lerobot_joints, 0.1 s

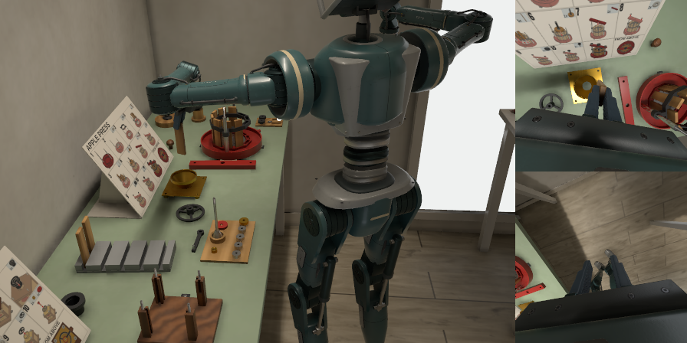R joints 107 73 -102 105 -84 93 68, 422 -378 330, 0 -1 -100, -59 -81 1, 34. L joints 80 68 -88 99 -113 77 75, 499 411 234, 25 20 -95, 64 -77 1, 9. Torso joints 497. Base. Camera -1088 760 973, 80 -32 -51, -39 -92 -4
{"right_j1.pos": 107.1, "right_j2.pos": 72.6, "right_j3.pos": -102.0, "right_j4.pos": 105.1, "right_j5.pos": -84.3, "right_j6.pos": 93.1, "right_j7.pos": 68.0, "right_grip.pos": 31, "left_j1.pos": 79.9, "left_j2.pos": 67.8, "left_j3.pos": -88.1, "left_j4.pos": 99.1, "left_j5.pos": -112.7, "left_j6.pos": 77.3, "left_j7.pos": 74.7, "left_grip.pos": 8, "t1.pos": 496.7, "forward.pos": 0.0, "left.pos": 0.0, "turn_left.pos": 0.0}

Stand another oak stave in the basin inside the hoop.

{"right_j1.pos": 107.1, "right_j2.pos": 72.7, "right_j3.pos": -102.0, "right_j4.pos": 105.1, "right_j5.pos": -84.4, "right_j6.pos": 93.1, "right_j7.pos": 67.9, "right_grip.pos": 31, "left_j1.pos": 80.0, "left_j2.pos": 67.3, "left_j3.pos": -87.8, "left_j4.pos": 101.3, "left_j5.pos": -112.9, "left_j6.pos": 78.0, "left_j7.pos": 74.7, "left_grip.pos": 0, "t1.pos": 496.7, "forward.pos": 0.1, "left.pos": 0.1, "turn_left.pos": 0.0}
